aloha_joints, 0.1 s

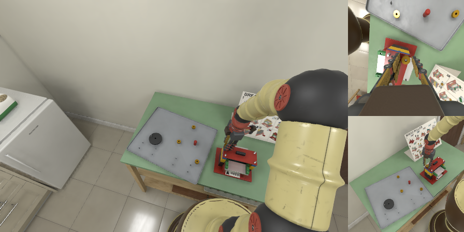R joints 18 2 41 105 0 31 -107, 460 -140 171, 1 -1 -100, 100 -2 1, 36. Torso joints 349. Base. Camera 52 185 974, 62 -4 -79, -6 -100 0
[0.317, 0.040, 0.708, 1.839, -0.004, 0.539, -1.861, 0.27, 0.349, 0.000, 0.000, 0.000]

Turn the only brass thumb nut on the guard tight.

[0.313, 0.045, 0.706, 1.836, -0.015, 0.544, -2.363, 0.27, 0.349, 0.000, 0.000, 0.000]
